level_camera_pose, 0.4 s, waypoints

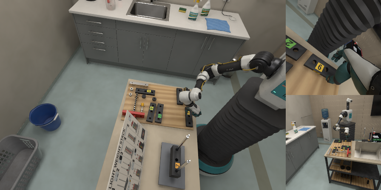R 442 982 569, -1 100 -9, 99 0 -14, 58, tips 15 10 125, 24 83 125, 6 84 126, -10 40 66, -21 39 60. Base. Camera 1048, 6 80 60, 100 -7 0
R611745392499600491599500486058t500500500i500500500m500500500r500500500l500500500 B500500500

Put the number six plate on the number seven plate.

R611745392499600491599500486059t500499500m500499500 B497491508
